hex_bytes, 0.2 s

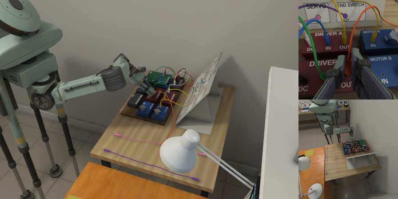R 16 976 1322, 71 61 -36, -44 -2 -90, 9. Base. Camera 1059, 0 61 79, 100 0 0

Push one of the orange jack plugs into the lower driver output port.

7D58047A9800800800FFF800800800
